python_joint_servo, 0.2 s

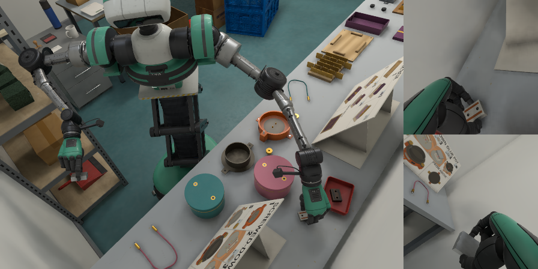R joints 68 93 -83 134 -2 -32 71, 492 -282 991, 59 -8 -80, 76 38 53, 19, tips 15 23 124, 15 70 125, 6 45 63, -10 43 56, -22 42 51. L joints 56 52 -41 54 62 -51 1, 627 512 866, 0 0 -100, -99 -15 0, 17, tips 16 -24 124, 16 -68 126, 6 -43 74, -10 -41 66, -21 -39 60. Torso joints 273. Base. Camera 977 282 1778, -62 -11 -77, -1 99 -13
right.servo_j([1.190, 1.623, -1.447, 2.345, -0.037, -0.556, 1.241])
right.gripper.move(0.019)
right.move_thumb(0.015, 0.023, 0.124)
right.move_index(0.015, 0.070, 0.125)
right.move_middle(0.006, 0.045, 0.063)
right.move_ring(-0.010, 0.043, 0.056)
right.move_little(-0.022, 0.042, 0.051)
left.servo_j([0.972, 0.915, -0.724, 0.943, 1.090, -0.890, 0.016])
left.gripper.move(0.017)
left.move_thumb(0.016, -0.024, 0.124)
left.move_index(0.016, -0.068, 0.126)
left.move_middle(0.006, -0.043, 0.074)
left.move_ring(-0.010, -0.041, 0.066)
left.move_little(-0.021, -0.039, 0.060)
torso.move(0.273)
base.move(0.000, 0.000, 0.000)

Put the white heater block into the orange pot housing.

right.gripper.move(0.004)
right.move_thumb(0.017, 0.043, 0.119)
right.move_index(0.018, 0.051, 0.120)
right.move_middle(0.006, 0.045, 0.064)
right.move_ring(-0.011, 0.043, 0.055)
right.move_little(-0.021, 0.042, 0.051)
left.servo_j([0.973, 0.916, -0.724, 0.946, 1.090, -0.893, 0.017])
left.gripper.move(0.012)
left.move_thumb(0.016, -0.027, 0.124)
left.move_index(0.015, -0.063, 0.126)
left.move_ring(-0.010, -0.040, 0.066)
left.move_little(-0.021, -0.039, 0.059)
